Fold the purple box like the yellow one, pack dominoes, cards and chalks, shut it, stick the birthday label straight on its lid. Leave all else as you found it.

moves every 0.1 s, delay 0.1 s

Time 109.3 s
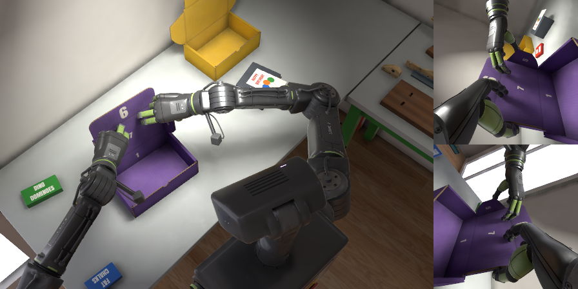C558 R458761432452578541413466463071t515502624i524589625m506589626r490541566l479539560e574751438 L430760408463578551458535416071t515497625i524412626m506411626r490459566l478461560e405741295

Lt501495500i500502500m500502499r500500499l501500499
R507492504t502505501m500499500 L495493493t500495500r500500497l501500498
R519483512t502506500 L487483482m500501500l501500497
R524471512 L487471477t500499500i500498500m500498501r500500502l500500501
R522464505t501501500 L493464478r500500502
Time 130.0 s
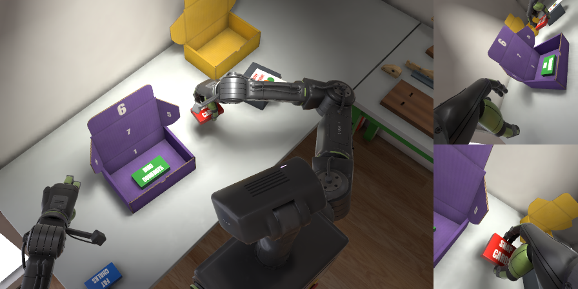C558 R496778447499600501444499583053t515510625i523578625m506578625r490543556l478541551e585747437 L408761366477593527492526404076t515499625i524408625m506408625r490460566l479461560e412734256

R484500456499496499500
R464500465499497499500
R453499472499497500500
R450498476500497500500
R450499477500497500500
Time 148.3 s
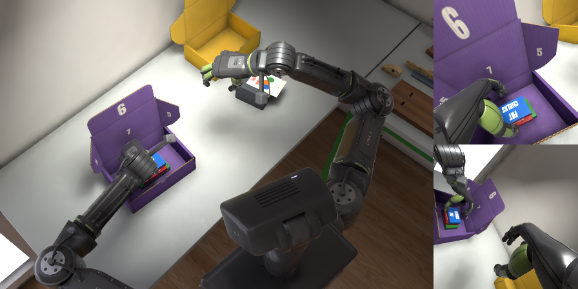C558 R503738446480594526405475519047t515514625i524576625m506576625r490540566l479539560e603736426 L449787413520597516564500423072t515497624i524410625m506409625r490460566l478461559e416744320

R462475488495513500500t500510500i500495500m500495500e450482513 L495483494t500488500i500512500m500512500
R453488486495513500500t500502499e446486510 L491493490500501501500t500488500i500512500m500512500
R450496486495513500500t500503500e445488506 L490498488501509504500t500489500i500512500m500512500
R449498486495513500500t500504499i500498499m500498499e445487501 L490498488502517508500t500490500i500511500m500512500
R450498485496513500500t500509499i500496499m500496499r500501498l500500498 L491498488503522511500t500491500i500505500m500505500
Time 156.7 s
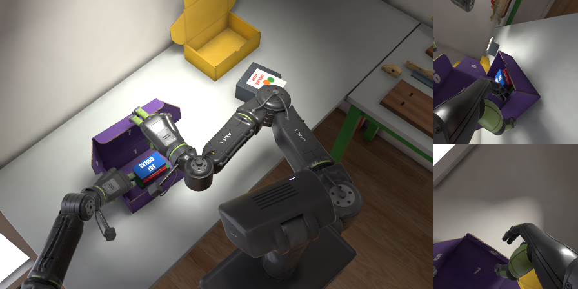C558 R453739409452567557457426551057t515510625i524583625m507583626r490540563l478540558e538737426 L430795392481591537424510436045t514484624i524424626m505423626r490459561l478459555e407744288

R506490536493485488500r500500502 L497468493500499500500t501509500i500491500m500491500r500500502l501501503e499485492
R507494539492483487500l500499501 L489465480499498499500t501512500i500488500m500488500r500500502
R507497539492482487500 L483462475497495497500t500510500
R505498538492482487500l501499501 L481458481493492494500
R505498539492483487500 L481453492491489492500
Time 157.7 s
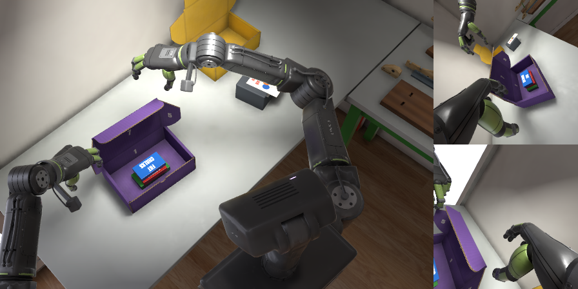C558 R458735446472596510408471525070t515504625i524589625m507590625r490540566l479539560e563729432 L414755386493598516445510417070t515496625i524411626m506411626r490460566l479461559e408725288

R499534509492482486500 L487480540491488492500
R499536504493483487500 L500498543491487492500
R500535499494485488500 L509517538492488492500
R500535496495488491500 L513533527493489493500e510508531
R500531496497493494500 L511538514495492495500
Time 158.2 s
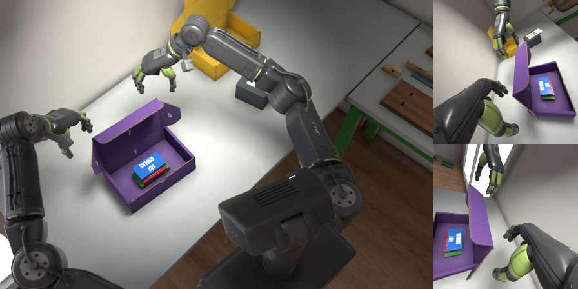C558 R459753451497599489400496495070t515504625i524589625m507590625r490540566l479539560e548732430 L411749406508600499465502406070t515496625i524411626m506411626r490460566l479461559e416720316

R501524496 L507532504498496498500
R501514496 L504521499
R501505498501500500500 L502508498
R501500499
hold
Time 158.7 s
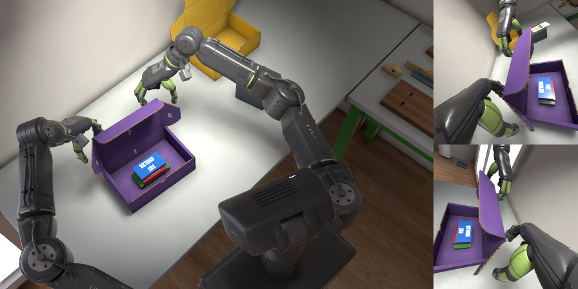C558 R459765449503599487401502489070t515504625i524589625m507590625r490540566l479539560e546737429 L414763410513599495473498404070t515496625i524411626m506411626r490460566l479461559e416725318

hold
hold
hold
R500498499 L500499499
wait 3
R501500490497510502500t500504500i500495500m499495500 L506500498501489497500t500495500i500504500m500504500
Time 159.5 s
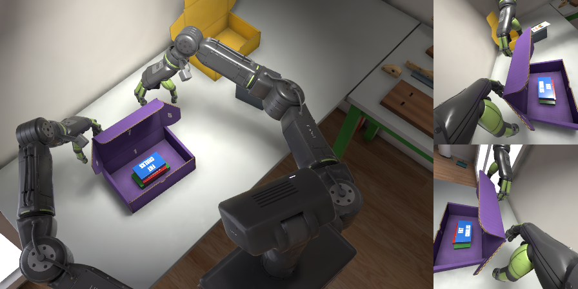C558 R459764449503599487401502489070t515504625i524589625m507590625r490540566l479539560e546737429 L414763410513599495473499404070t515496625i524411626m506411626r490460566l479461559e416725318

R502500482494519504500i500494500e527510507 L512502497502479493500m500505500
R503500483492521504500t500504500i500494500m500495500e524506507 L511501496502478492500i500504500m500505500e492498480
R501499490492518502500t500504500i500494500m500495500 L508499498502481493500t500496500i500504500m500505500e495496487
R498499494493517502500t501504500i500496500m500495500 L506499501501484494500t501496500i500505500m500505500e498495491
R497500495494516502500t501509500i500495500m500495500 L505500502501485494500i500505500m500506500e499495494
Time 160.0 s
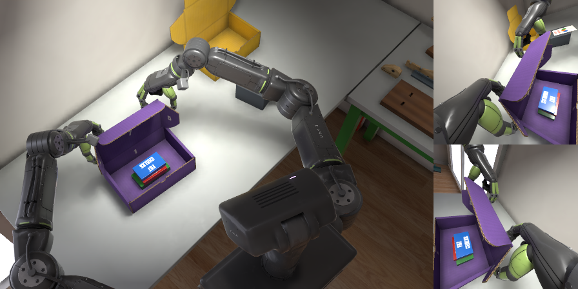C558 R459765443494597478401498517059t514508624i524582625m506583625r490540566l479539560e556739432 L418764410523597503502502400060t514491624i524416626m506417626r490460566l479461559e412724310

R498500495494514502500t502504500m500496500 L505500501501486494500t502496500i500505500
R499499495496512503500t502504500m500497500 L504499500502487496500t502496500i500504500m500503499
R504501492502507506500t502501500m500499500 L506501494506493502500t502495500
R510503488508502509500t502507500i500497500m500497499r500500499l500501499 L510503488511499507500t501499500m500501500
R513504485512499511500t503513499i500494500m500494499r500500497l500500497 L512505485513502510500t502494500i500503500m500503500r500500499
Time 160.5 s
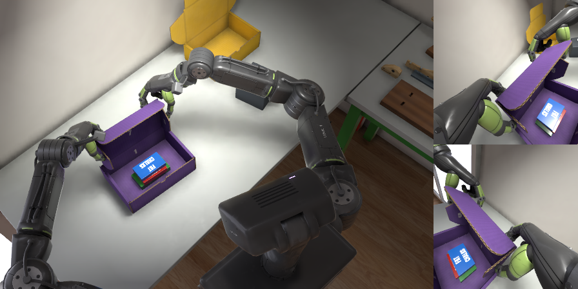C558 R458765441482595475408493539050t513512624i524577625m506577625r490540566l479539560e562741432 L420764410528595513524507403049t514488624i524423626m506424625r490460566l479461559e411722304

R513505485512497511500t503520497i499491499m500491498 L512505485513502510500t502488499i500506499m500506499r500500497l500500498
R512507486511497511500t502500500i500502500m500502500r500500501l500500501 L512506486513502509500t502483498i499508499m500508498l501500497
R511508486511498511500m500505501l500500502 L511508487513503509500t501493499i500504499m500503499r500500497
R511510487512498511500t501494501 L511510487513503510500t501496500i500507499m500504500r500500497l501499497
R510510487512498511500r500500501 L510511487513503510500t501500500i500506499m500502500r500500497
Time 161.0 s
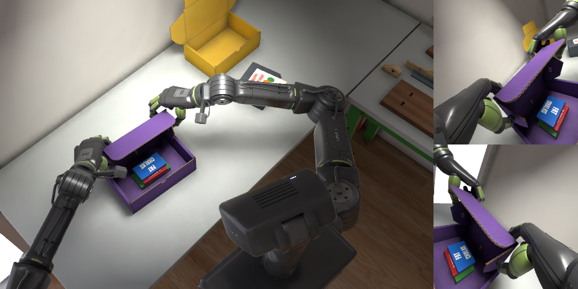C558 R464768434463593495411466532041t514519624i523576625m506575625r490540565l479539559e578748432 L426767403512593536517534407034t514477624i523426625m506431624r490460563l479461557e408725290

R510511488511498511500 L510511488513503510500t501501500i500505500m500501501r500500497l500499498
R510512489511497511500 L509512489513503510500i500503500m500499501r500499498
R509513490512497511500t503501500 L508514489513503510500t501500500m500498501r500499500
R509511492511498510500 L507513491511502509500t501500500i500502500r500499501l500500502
R511502499507499507500t503502500 L504508495507501506500r500500502
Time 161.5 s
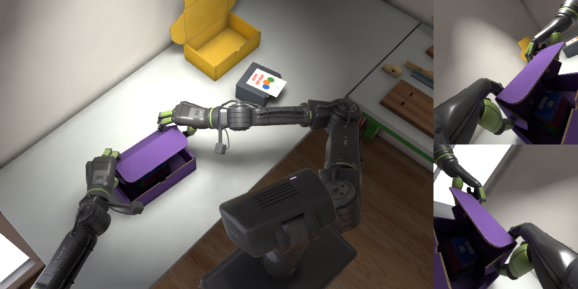C558 R468774429444582512420443517045t514516624i524576625m506576625r490540566l479539559e590758428 L431773398498582557503557418037t514481624i524427625m506432625r490459560l479460554e407741279

R512489506 L501504498t501500500i500502500r500500502l500501502e501505498
R512474508 Lr500500502l500501502
R510464506t500496500i500505500m500505500 Lr500500502
R505463502499502497500t499495500e500473507
R500466499497505493500t498496500e488476509 Lm500499500l501500501
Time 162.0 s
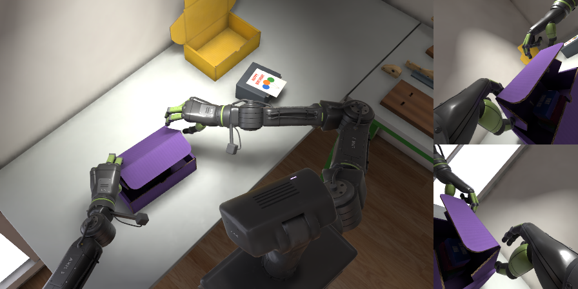C558 R474766431439578517423437513046t517516624i524577625m506577625r490540566l479539559e597754426 L432775396494578563499563422038t513482624i524427626m506431625r490459563l478461557e408746276

R490476490494510488500e467483512 Lr500500501
R481486482492514483500
R476493478491516480500 Li500502500
R475496477491516479500
R475498476492516479500
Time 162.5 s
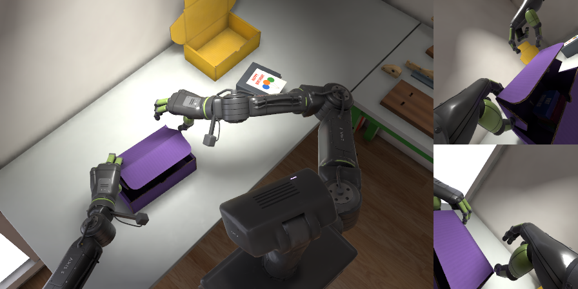C558 R468756425464592516415460535053t515513624i524581625m506581625r490540566l479539559e576743433 L432775396494578562499562422039t513482624i524427626m506430625r490459564l479461558e408746276

R475498476492516479500 Ll500500501
R475498477492516479500
R476499478492516479500
R477501478492516480500e443474471
R479505479492514482500e453473470
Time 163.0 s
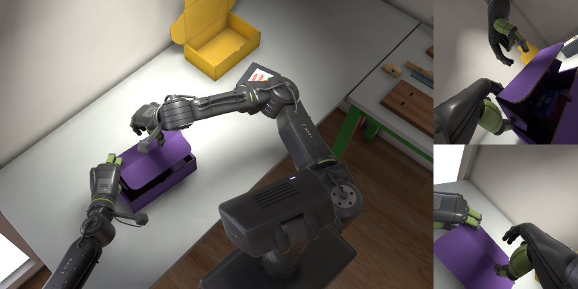C558 R455756412506600504423502563053t515513624i524581625m506581625r490540566l479539559e538730426 L431775396495578562499562422039t513482624i524426626m506430625r490459564l479461559e408746276

R487509487496509489500e474480480
R496511496e494492494 L500500501
R502508501e502499501
Re501501501
hold
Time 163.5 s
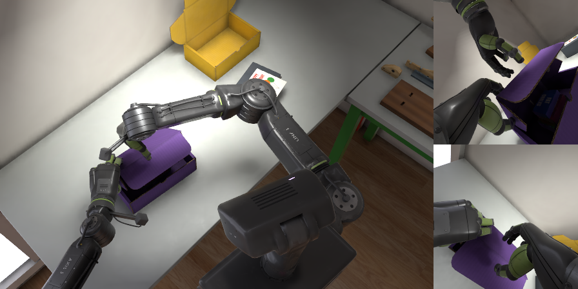C558 R450760406523597495434519573053t515513624i524581625m506581625r490540566l479539559e526722418 L431775396494578562499562422039t513482624i524427626m506430625r490459564l479461559e408746277

hold
R505503497502500502500
R509508495504500504500
R511509494504500505500
R511509494504501505500
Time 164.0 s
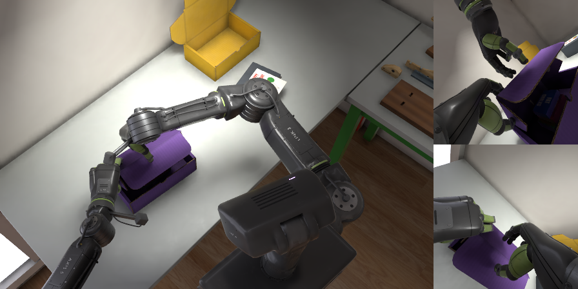C558 R451762405520598498434515573053t515513624i524581625m506581625r490540566l479539559e527723419 L431775396494578562499562422039t514483624i524427626m506430625r490459564l479461559e408746276

R508509496503501503500
R505509498502500501500 L499499499
R503507498502500502500 L491496494
R503505497503500503500 L484493487t501500500i500501500
R503503498 L487499478499500500500i500498500m500497500
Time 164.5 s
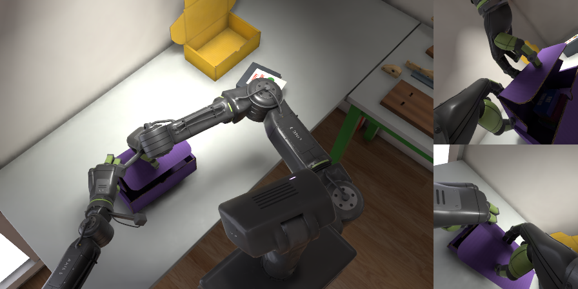C558 R454767403514599504434507574053t515513624i524581625m506581625r490540566l479539559e530726421 L429775395494578562499562422038t514482624i524428626m506430625r490459564l479461559e408745275

Re501497500 L495509471498500499500t500502500i500495500m500494500r500500501
L501518473497500498500t500500501
L504525480497500498500l500500501
Rt501499500 L506527492497500498500t500499500
L506525501497500498500
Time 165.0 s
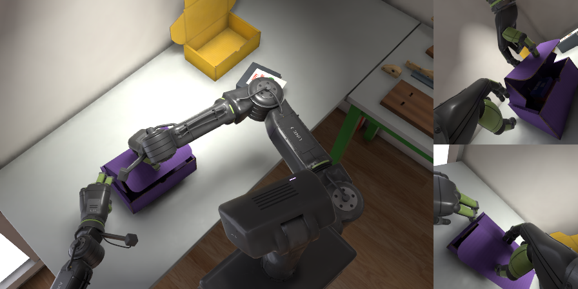C558 R454768402513599506433504575054t515513624i524581625m506581625r490540566l479539559e531725422 L426782382496581559501559419044t514483625i524424626m506424625r490459565l479461559e410745262

L504515503i500501500
L502504501r500501501
hold
hold
Rt500501500
hold
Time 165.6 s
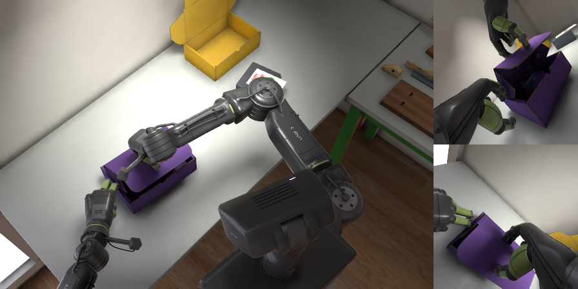C558 R454768402513599506433505575054t515512624i524581625m506581625r490540566l479539559e531725422 L428789383497582557502557418043t514482624i524424626m506424625r490460566l479461560e411749264

R502499500501500500500 L502499501
R502500501
Ri501499501
hold
hold
R501499500t499501500 L504504500
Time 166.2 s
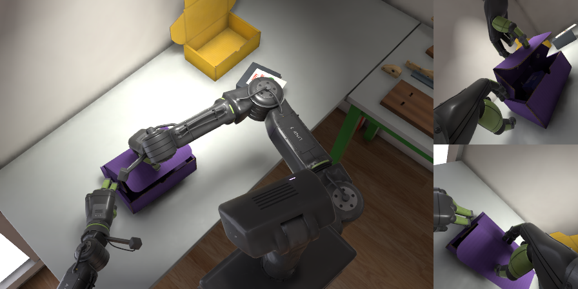C558 R454768403513599506433504575054t516512624i524581626m506581625r490540566l479539559e531725422 L428789383497582557502557418043t514482624i524424626m506424625r490460566l479461560e411749264

R500499499 L506509500500499500500
R500499499500499500500i499500499 L505513500
R500499499501499501500 L503514500
R500502499505500505500 L501510500
R500507501509500509500
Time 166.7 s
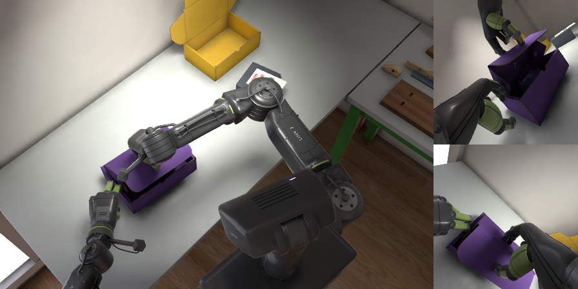C558 R454768402513599507433503574054t514512624i524581625m506581625r490540566l479539559e530725421 L429793383497582558502558419044t514482624i524422626m506424625r490460566l479461560e411753264

R498510504510500509500t501501500
R496511506508500506500t502501500 Li500505499
R494511508503500502500 Li500506499
R493511510499500499500 Li500506500
R493512511496500498500 L501507501i500507500
